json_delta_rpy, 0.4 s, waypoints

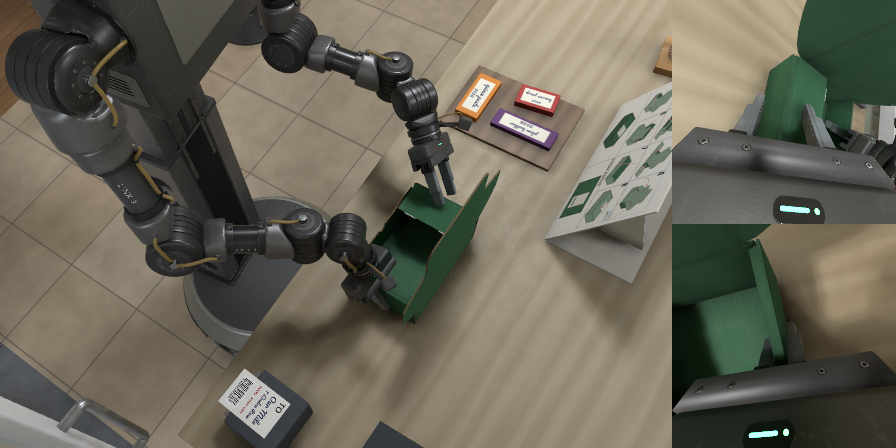R 498 -163 22, 40 -7 -91, -16 -99 0, 9. L 524 83 88, 56 -50 -66, -12 -84 54, 52. Base. Camera 713 -603 1265, -27 39 -88, 89 44 -8

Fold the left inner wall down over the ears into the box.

{"right": {"position": {"x": 2.9, "y": -0.1, "z": -8.0}, "rotation": {"roll": -0.2, "pitch": -1.9, "yaw": -0.2}, "grip": 0.08}, "left": {"position": {"x": 2.1, "y": -36.3, "z": -4.9}, "rotation": {"roll": 17.1, "pitch": 4.2, "yaw": -2.1}}}
